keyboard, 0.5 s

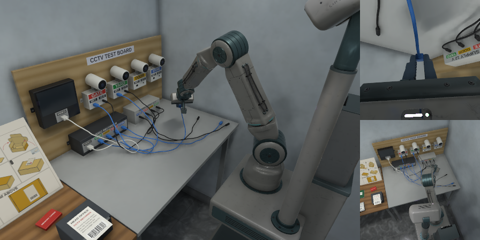R 16 594 1176, -11 74 66, -99 1 -17, 14. Base. Camera 717, 1 51 86, 100 -3 0

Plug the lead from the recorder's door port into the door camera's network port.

> a81 r35 w14 i2 q21 x14
